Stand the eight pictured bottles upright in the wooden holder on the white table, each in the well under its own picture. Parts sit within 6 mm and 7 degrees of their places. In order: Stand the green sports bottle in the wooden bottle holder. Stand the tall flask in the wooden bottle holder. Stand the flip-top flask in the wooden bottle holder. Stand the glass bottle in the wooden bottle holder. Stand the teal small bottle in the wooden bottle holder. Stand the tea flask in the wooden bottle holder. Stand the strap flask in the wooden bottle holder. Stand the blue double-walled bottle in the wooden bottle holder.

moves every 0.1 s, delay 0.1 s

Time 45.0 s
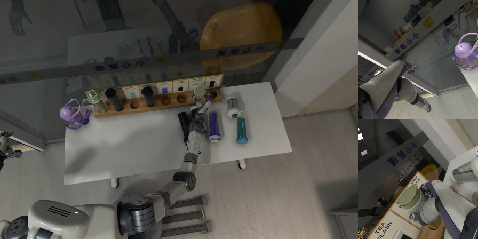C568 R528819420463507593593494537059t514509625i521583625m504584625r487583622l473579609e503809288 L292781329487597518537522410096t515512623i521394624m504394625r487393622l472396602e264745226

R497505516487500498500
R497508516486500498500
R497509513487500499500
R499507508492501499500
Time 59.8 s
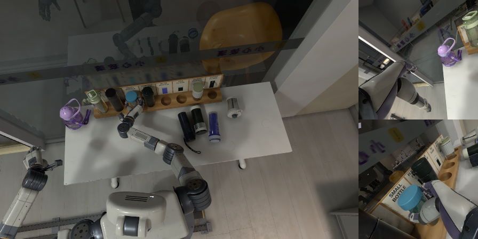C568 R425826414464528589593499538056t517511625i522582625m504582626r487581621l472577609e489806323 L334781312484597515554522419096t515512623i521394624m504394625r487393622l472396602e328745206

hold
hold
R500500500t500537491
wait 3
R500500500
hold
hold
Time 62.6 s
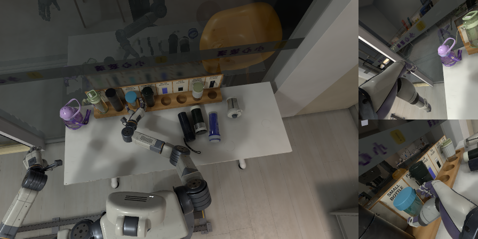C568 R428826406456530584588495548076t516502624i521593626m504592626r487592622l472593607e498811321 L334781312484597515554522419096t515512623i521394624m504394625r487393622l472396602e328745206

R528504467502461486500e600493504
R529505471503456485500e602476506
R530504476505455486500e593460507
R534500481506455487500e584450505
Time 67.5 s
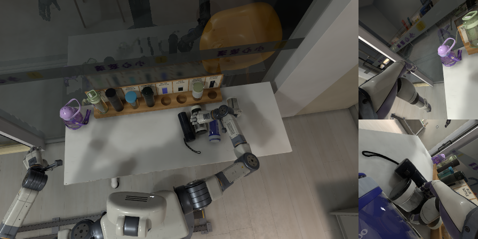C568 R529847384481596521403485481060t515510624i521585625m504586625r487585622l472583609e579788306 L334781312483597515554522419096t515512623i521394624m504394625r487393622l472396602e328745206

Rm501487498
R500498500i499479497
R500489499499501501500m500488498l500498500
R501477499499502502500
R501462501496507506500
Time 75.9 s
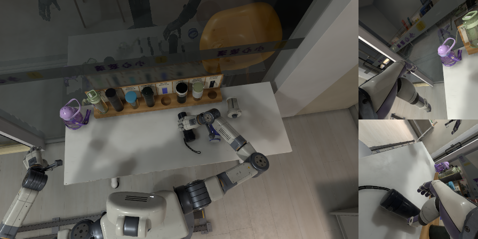C568 R510829369491597524404497473079t515500625i521594626m504594626r487594622l473593608e587776303 L334781312483597515554522419096t515512623i521394624m504394625r487393622l472396602e328745206

hold
R500500500
hold
hold
R499512503t500502500i500499500r500499500l500501500
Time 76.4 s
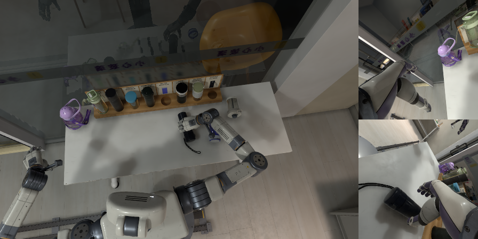C568 R511831368493597523404500471079t515500625i521594626m504594626r487594622l473593608e586778304 L334781312484597515554522419096t515512623i521394624m504394625r487393622l472396602e328745206

R498524506t500510501i500495501m500498500
R498531507500499500500t500503500i500498500m500499499
R498529507t500510500i500494500m500496499
R498524506t500500499i500501500m500499500
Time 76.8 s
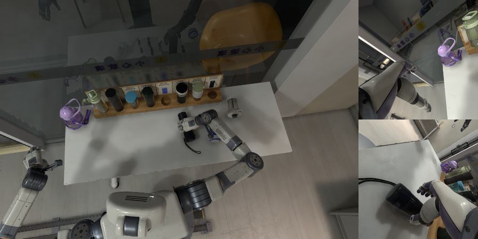C568 R510840371493597523405500470071t515506625i521590626m504592625r487593622l472594607e583783304 L334781312483597515554522419096t515512623i521394624m504394625r487393622l472396602e328745206

R498519505t500496499
R499512503i500503500
R500507501t500495500
R500503501
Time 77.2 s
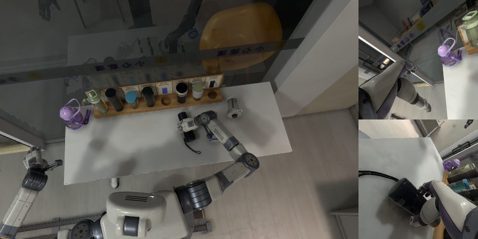C568 R509847372493597523405500470073t515503624i521591626m504591625r487593622l472594607e579788305 L334781312483597515554522419096t515512623i521394624m504394625r487393622l472396602e328745206

hold
hold
hold
R500501500t500512500i500490500m500488500r500488500l500484502
hold
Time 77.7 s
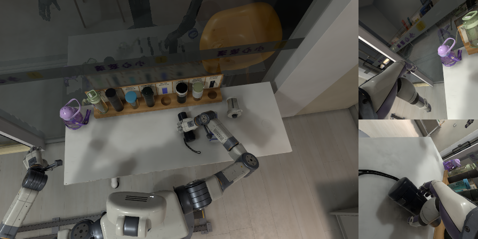C568 R509847373493597523405500470074t515502624i521591626m504591625r487593622l472594608e579789305 L334781312484597515554522419096t515512623i521394624m504394625r487393622l472396602e328745206

R500502500t500511500i500490500m500488500r500488500l500486501
Ri500490500m500501500r500488500l500490500
Rt500506499i500499499m500498499r500499500l500502500
Rt501521497i500493499m501495499r501498500
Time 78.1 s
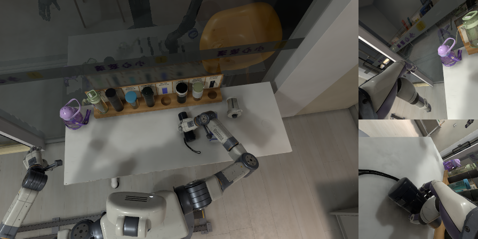C568 R509848373493597524405500470057t515509625i521580626m504582626r487579622l473574610e579789305 L334781312484597515554522419096t515512623i521394624m504394625r487393622l472396602e328745206

Rt502535493i500487498m501491498r501496499
R500500500t502536492i500484498m500490498r501495499
Rt502537491i500481497m500487498l500497500
R500498499
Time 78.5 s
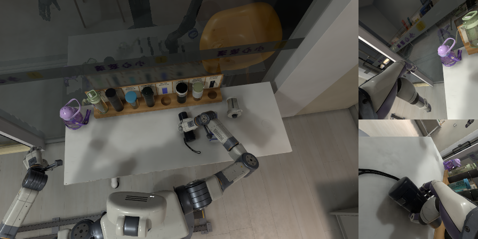C568 R510848373493597524405500470054t516513624i521581625m504582625r487581622l473580609e579789305 L334781312483597515554522419096t515512623i521394624m504394625r487393622l472396602e328745206

R500489499498502501500
R500480500497504503500i499481497
R500475501493510506500
R501476502488516509500
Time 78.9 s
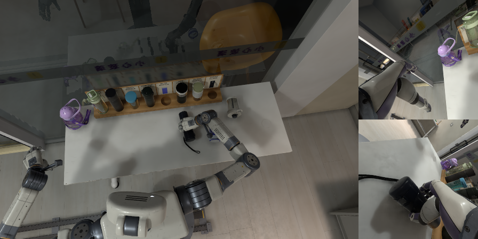C568 R509843372491597521403497474054t516513624i521581625m504582626r488581621l473577610e580787305 L334781312484597515554522419096t515512623i521394624m504394625r487393622l472396602e328745206

R502480505483524513500
R504484509481530516500
R506485512481535518500
R509482516482537520500e511496482
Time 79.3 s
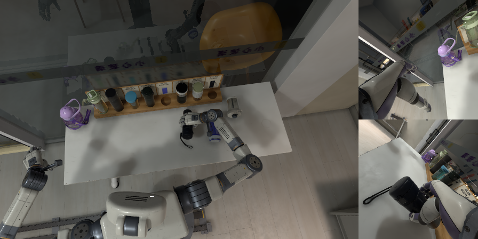C568 R510835374477597503404477512054t516513624i521581625m504582626r488581621l473577610e582786303 L334781312484597515554522419096t515512623i521394624m504394625r487393622l472396602e328745206

R512477519484538522500e513494479
R515472522487538522500
R519469525490538523500
R524468528493539524500t500537490i500481497m501487497
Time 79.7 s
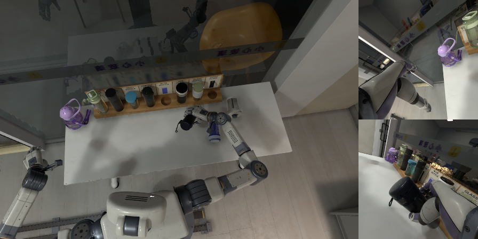C568 R514825382449586503435459564054t516513624i521581625m504582626r488581621l473577610e587784295 L334781312484597515554522419096t515512623i521394624m504394625r487393622l472396602e328745206

R528471529495538525500
R532474532497539525500
R537483534500538526500
R540491534502537527500
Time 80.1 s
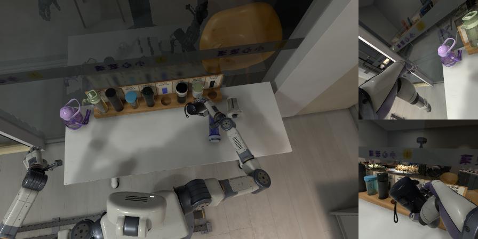C568 R525813396431565531494452587054t516513624i521581625m504582625r488581621l473577610e589785285 L334781312484597515554522419096t515512623i521394624m504394625r487393622l472396602e328745206

R542499532504536528500
R541502531505536529500
R536504527505536530500e454553497
R530503523505534530500e448551503
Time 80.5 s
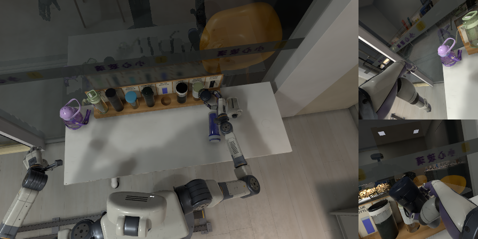C568 R543811410436535568554458572054t515513624i521581625m504582625r488581621l473577610e581799280 L334781312483597515554522419096t515512623i521394624m504394625r487393622l472396602e328745206

R522502518504531529500e448542508
R514500516504527526500e452532514
R507501517503522522500
R502503519502517518500
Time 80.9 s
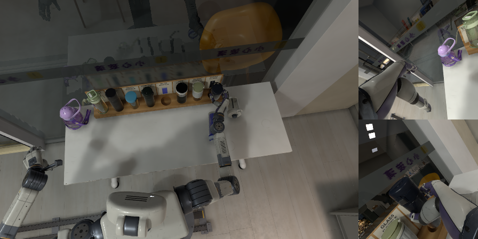C568 R553811418461510592590484540054t515513624i521581625m504582625r488581621l473577610e561816283 L334781312483597515554522419096t515512623i521394624m504394625r487393622l472396602e328745206

R498504518501510511500
R496504515500505505500
R497502509
hold
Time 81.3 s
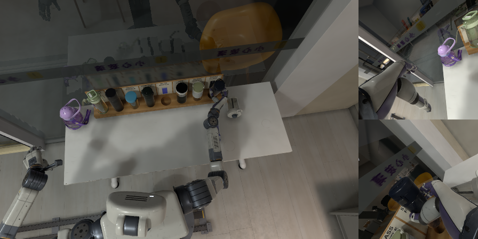C568 R554813425473504596596497528054t515513624i521581625m504582625r488581621l473577610e549821290 L334781312483597515554522419096t515512623i521394624m504394625r487393622l472396602e328745206

hold
hold
hold
hold
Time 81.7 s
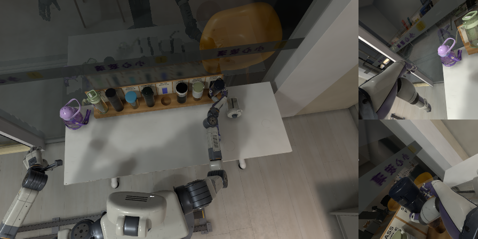C568 R553813425473504596596497527054t515513624i521581625m504582625r488581621l473577610e548821292 L334781312483597515554522419096t515512623i521394624m504394625r487393622l472396602e328745206

R500507500500500499500
R499513500499500497500
R499516499
R499513498
